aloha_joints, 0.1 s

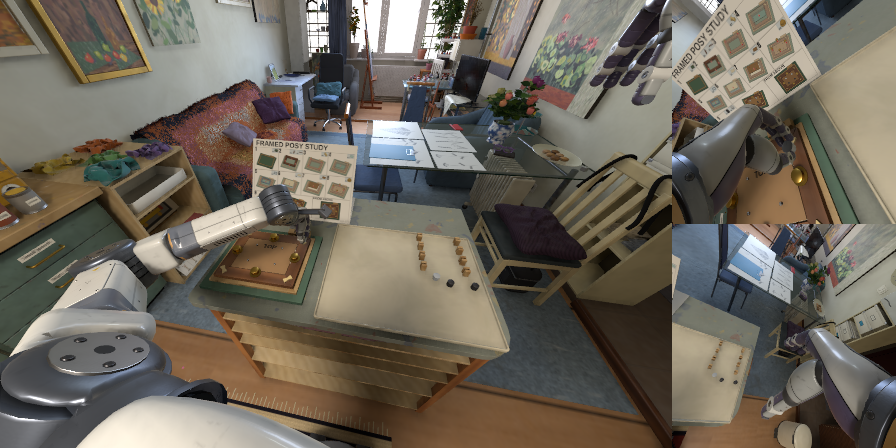R joints 125 30 -80 74 -94 98 -137, 591 -160 543, 0 0 -100, 100 0 0, 96, tips 15 -12 123, 21 106 124, 4 106 125, -13 107 122, -28 104 102. L joints 38 61 -40 116 38 -83 61, 537 339 109, 0 0 -100, -94 -34 0, 13, tips 15 -32 125, 24 -60 126, 6 -60 125, -11 -43 56, -22 -42 51. Torso joints 719. Base. Head 25 41. Camera 126 36 599, 68 32 -66, 42 -91 0
[0.665, 1.073, -0.707, 2.027, 0.665, -1.445, 1.072, 0.13, 0.015, -0.032, 0.125, 0.024, -0.060, 0.126, 0.006, -0.060, 0.125, -0.011, -0.043, 0.056, -0.022, -0.042, 0.051, 2.184, 0.528, -1.404, 1.290, -1.639, 1.706, -2.385, 1.00, 0.015, -0.012, 0.123, 0.021, 0.106, 0.124, 0.004, 0.106, 0.125, -0.013, 0.107, 0.122, -0.028, 0.104, 0.102, 0.719, 0.000, 0.000, 0.000, 0.433, 0.720]

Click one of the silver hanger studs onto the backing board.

[0.569, 1.259, -0.641, 2.014, 0.746, -1.328, 1.106, 0.00, 0.017, -0.048, 0.120, 0.023, -0.051, 0.123, 0.006, -0.054, 0.122, -0.011, -0.043, 0.056, -0.021, -0.041, 0.052, 2.186, 0.525, -1.404, 1.286, -1.639, 1.708, -2.387, 1.00, 0.015, -0.012, 0.123, 0.021, 0.106, 0.124, 0.004, 0.106, 0.125, -0.013, 0.107, 0.122, -0.028, 0.104, 0.102, 0.718, 0.000, 0.000, 0.000, 0.433, 0.720]
